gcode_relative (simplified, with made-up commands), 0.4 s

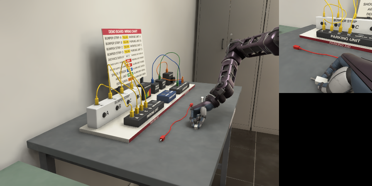R 384 -224 12, 25 57 -79, 90 -43 -3, 2, tips 13 29 104, 13 50 105, 5 37 56, -8 34 51, -18 33 46. Base. Camera 678 664 396, -6 -96 -26, -100 7 -1

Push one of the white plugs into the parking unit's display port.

G91 G1 X0.3 Y-0.3 Z28.3 A-2.8 B-0.4 C1.6 S0.1
M100 (thumb) 0.8 -1.6 1.0
M100 (index) 0.2 1.2 1.2
M100 (middle) 0.1 0.2 -1.9
M100 (ring) 0.1 0.9 -2.4
M100 (little) -0.3 1.1 -1.7
